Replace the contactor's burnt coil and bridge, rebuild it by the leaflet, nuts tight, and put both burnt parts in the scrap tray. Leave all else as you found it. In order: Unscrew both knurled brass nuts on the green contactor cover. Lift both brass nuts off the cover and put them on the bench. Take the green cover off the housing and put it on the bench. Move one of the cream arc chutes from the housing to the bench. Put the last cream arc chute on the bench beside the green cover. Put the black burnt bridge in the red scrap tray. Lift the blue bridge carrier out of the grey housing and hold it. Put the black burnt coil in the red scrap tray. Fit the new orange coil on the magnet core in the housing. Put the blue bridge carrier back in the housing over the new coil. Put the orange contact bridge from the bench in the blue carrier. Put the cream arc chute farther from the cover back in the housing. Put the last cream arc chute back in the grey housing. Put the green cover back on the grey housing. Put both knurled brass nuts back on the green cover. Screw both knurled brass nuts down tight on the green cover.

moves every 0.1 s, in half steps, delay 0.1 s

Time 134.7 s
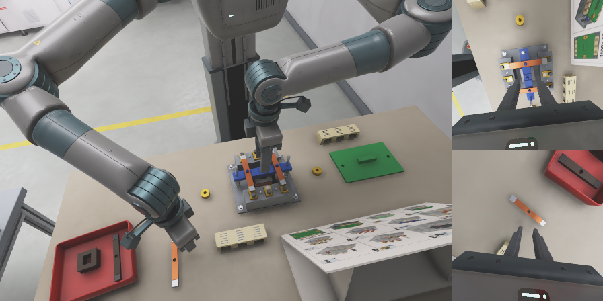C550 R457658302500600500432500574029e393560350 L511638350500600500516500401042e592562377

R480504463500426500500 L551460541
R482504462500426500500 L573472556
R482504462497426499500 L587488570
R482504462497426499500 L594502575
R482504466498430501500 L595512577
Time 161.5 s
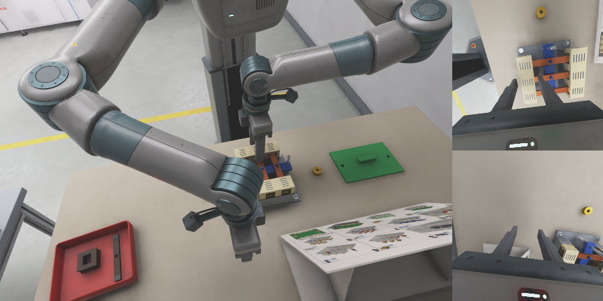C550 R495646297500600500483500599056e422558337 L509646366500600500516500401056e592566378

L501462502
L501442502
L504428503498500501484
L522428502
L544440502
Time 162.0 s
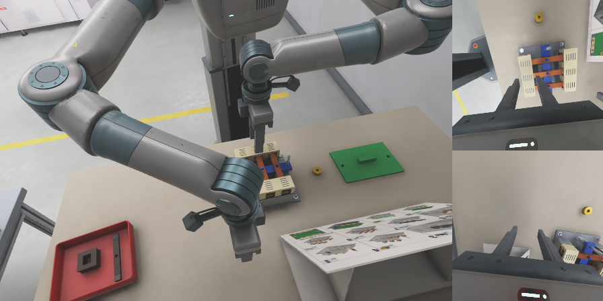C550 R495646297500600500483500599056e422558337 L509636366500600500516500401040e592561377

L582460502
L609478501
L629496500e614486548
L633510500e613490556
L633520500e611502564
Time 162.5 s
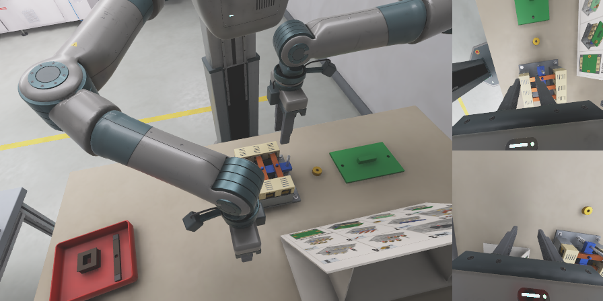C550 R495646297500600500483500599056e422558337 L529630366499600499516499401040e609555382

L632528501e601508567
L630540502
L625550502
L623556501
L622556499
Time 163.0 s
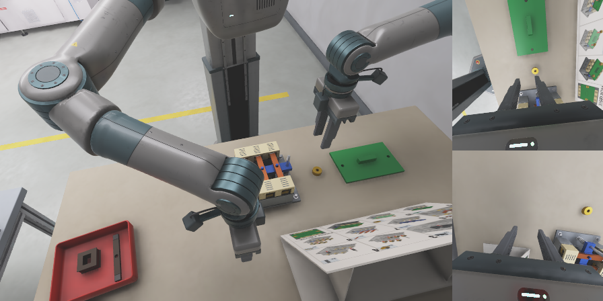C550 R495646297500600500483500599056e422559337 L558638365499600500516500401040e633556398

L622558499
L622556499
L615556500
L608552499e542508557
L589542501e530506543
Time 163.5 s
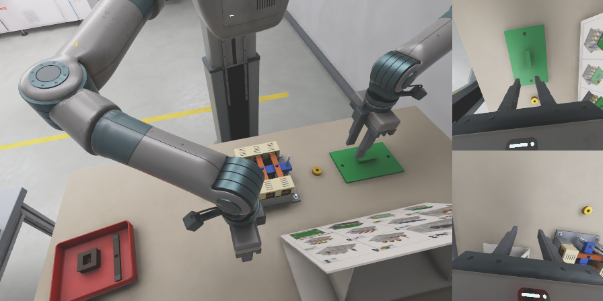C550 R495646297500600500483500599056e422559337 L584651364499600500516500401040e648562414

L566530501499500498500
L537516501
L516506501
hold
hold
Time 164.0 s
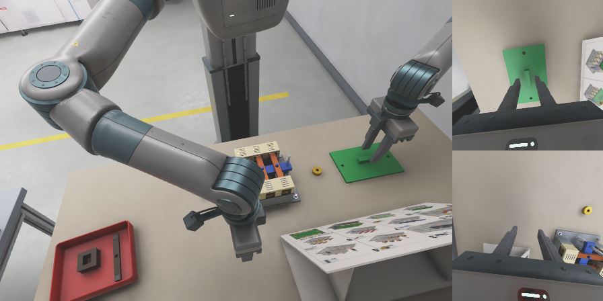C550 R495646297500600500483500599056e422559337 L595657364500600500516500401040e653562421

hold
hold
hold
L496496502
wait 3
L500518500
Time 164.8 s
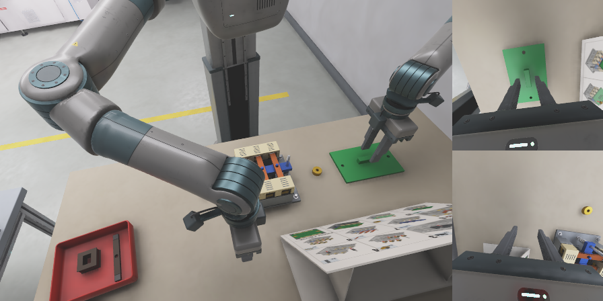C550 R495646297500600500483500599056e422559337 L595656364500600500516500401040e652562421

L500536500
L498544501
L499536503
L499520503
hold
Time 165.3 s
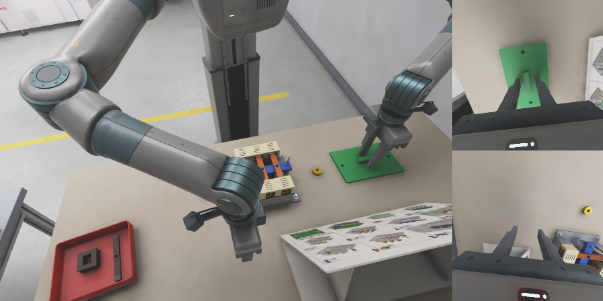C550 R495646297500600500483500599056e422559337 L595664364500600500516500401040e651566421

L499500503
L499498503500500500467
hold
hold
hold
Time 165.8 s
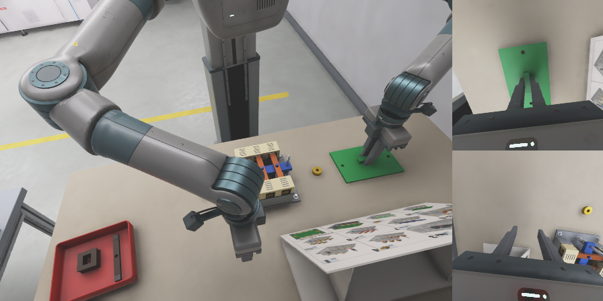C550 R495646297500600500483500599056e422559337 L595664364500600500516500401016e651567421

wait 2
L501484502
L496466500
L473438496
L446418492
L424402488
L413400489
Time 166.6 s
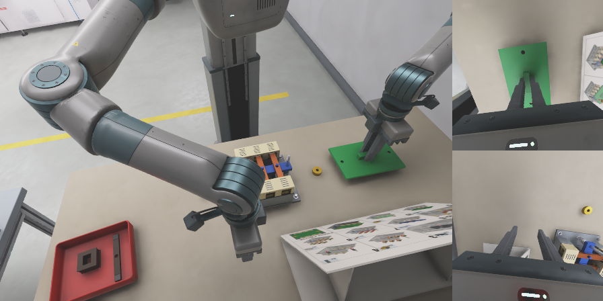C550 R495646297500600500483500599056e422559337 L591656363500600500516500401016e651563419

L410398489e457450437
L410402489
L405412487
L398428486
L385452484
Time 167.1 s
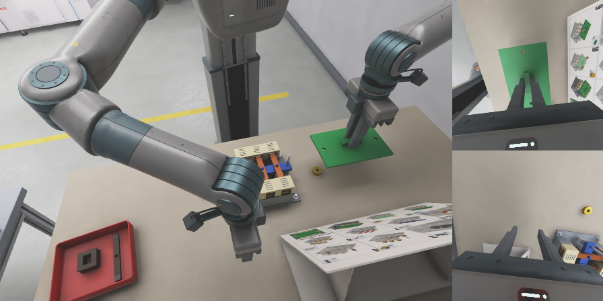C550 R495646297500600500483500599056e422558337 L571634360500600500516500401016e642553406

L377470481
L371484482
L370486481e396498428
L368486482e389498432
L371486482e386498438
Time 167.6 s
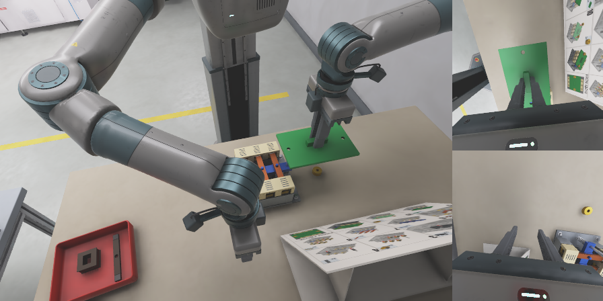C550 R495646297500600500483500599056e422558337 L544628355500600500516500401016e622551389

L371492482e385502445
L375500482
L393518486
L420532490
L455530497
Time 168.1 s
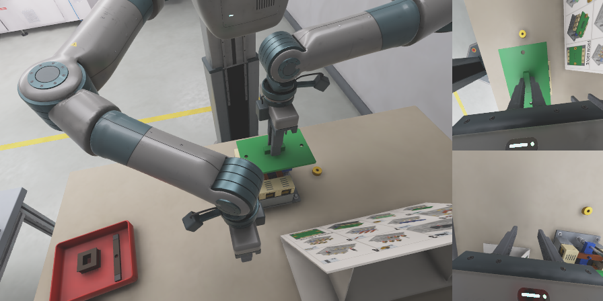C550 R495646297500600500483500599056e422558337 L516628351501600501516500401016e596551377

L482518500
hold
L502500504
hold
L501498502
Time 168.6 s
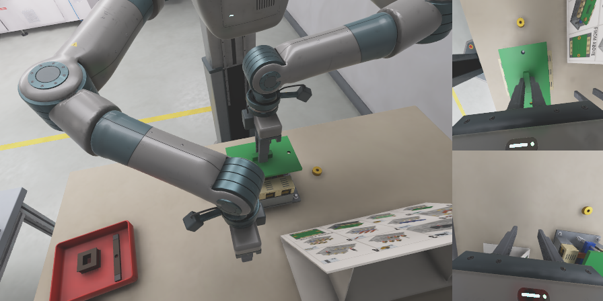C550 R495646297500600500483500599056e422558337 L511632350500600500516500401016e591554375

hold
hold
L502500504
L502504504
L502508504
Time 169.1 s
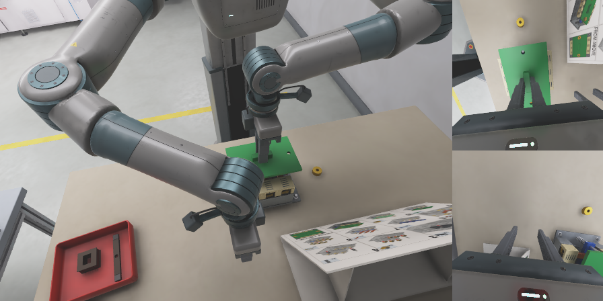C550 R495646297500600500483500599056e422558337 L511633350500600500516500401016e591555375

L502508504
L502508504
L502508504
L501510502
L501516502
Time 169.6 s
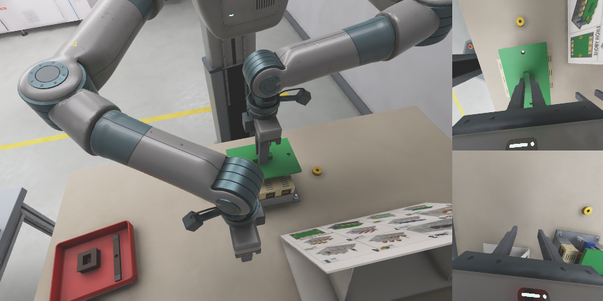C550 R495646297500600500483500599056e422558337 L511635350500600500516500401016e591556376

L501496502
hold
hold
hold
hold
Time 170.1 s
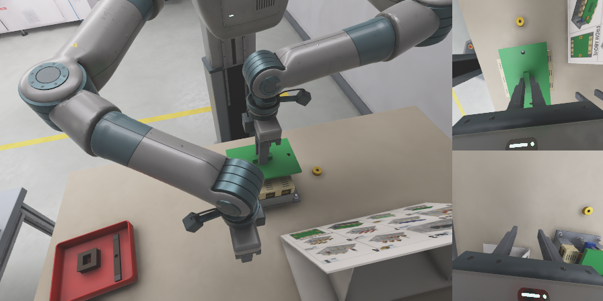C550 R495647297500600500483500599056e422559337 L510635350500600500516500401016e591556376

hold
L503498505
hold
hold
L500498504
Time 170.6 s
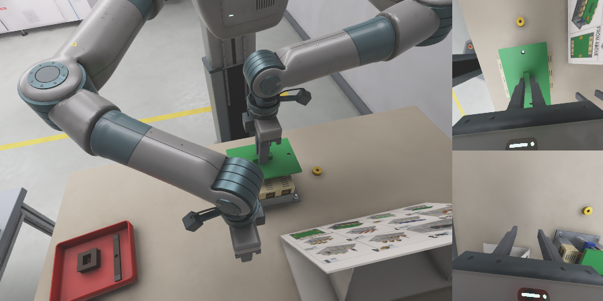C550 R495646297500600500483500599056e422558337 L511635350500600500516500401016e591556376

hold
L499496503
L498496501
L499496498
hold
L500496500
L501496502
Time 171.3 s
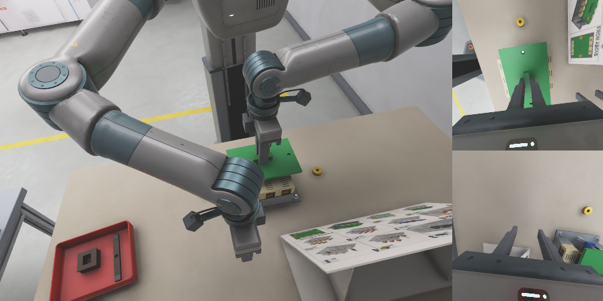C550 R495646297500600500483500599056e422558337 L511635350500600500516500401016e591556376

L502496504
hold
L500496504
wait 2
L499500503
L499504503
L499506503
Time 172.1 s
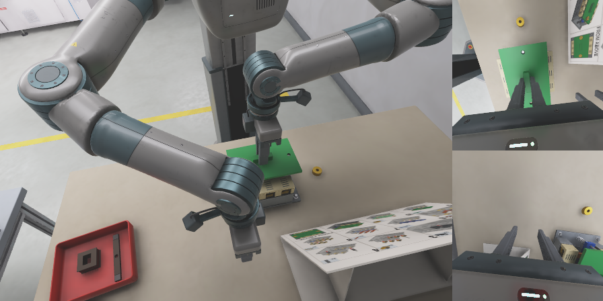C550 R495646297500600500483500599056e422558337 L511635350500600500516500401016e591556376

L499508503
L501508502
L501510502
L501508502
L499510503
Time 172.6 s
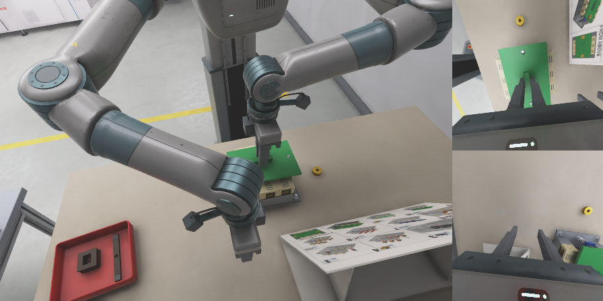C550 R495646297500600500483500599056e422558337 L511638350500600500516500401016e591557376

L499508503
L500510504
L500508504
L500510504
L501508502
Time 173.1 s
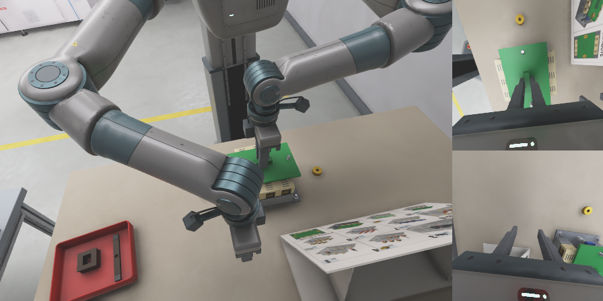C550 R495646297500600500483500599056e422558337 L511640350500600500516500401016e590559376

hold
hold
L502496504
hold
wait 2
R491502521500484500488 L501496502500500500524
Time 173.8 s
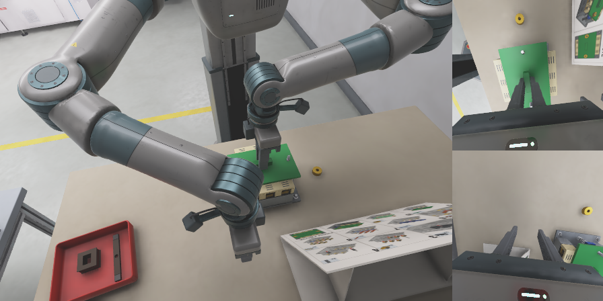C550 R495647297500600500483500599056e422558337 L511641350500600500516500401016e591560376

R479508541500468500500 L501494502
R464516564500450500500 L499474503
R455518578500438500500 L502450504500498500505
R448522586500430500500 L517440507500490500500
R448522591500426500500 L540444508500478500500
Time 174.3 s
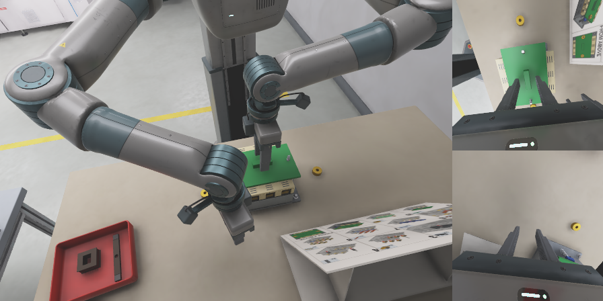C550 R488650307500600499453500588044e414559340 L511636350500600500517500401045e591558376

R448522591501426502500 L575460514500464500500
R450522590501426502500 L607476518500454500500
R450522590503426501500e447500528 L625494522500448500500
R450524590503426501500e447496528 L630508524500446500500
R448522586502430499500 L630516524500444500500
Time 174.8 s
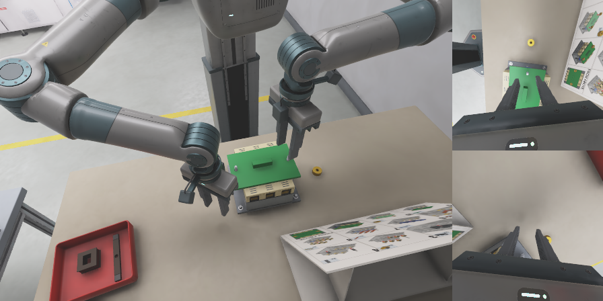C550 R476655327500600499413500549044e400560346 L530630353500600499546500411045e607553381

R453520582500434500500 L626520524502446499500
R461516568501446502500 L605526519502452499500
R473512551501460502500 L578534515502462499500
R484508529501478502500 L546556510500464500500
L523576506500462500500
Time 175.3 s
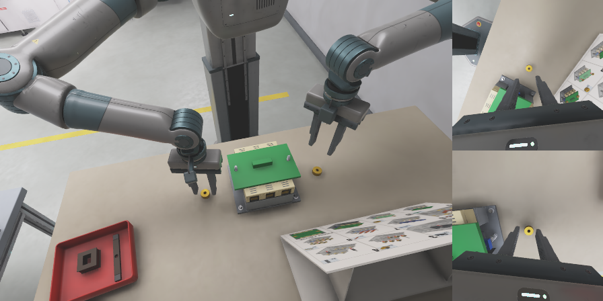C550 R468659342500600499400500508044e390560352 L554636357500600500575500434045e628556394

R498500505 L508596502500458500500
L504604503499456498500
L502592504499462498500e488558507
R502496504500500500500 L502568504497472499500
L502538504498484501500
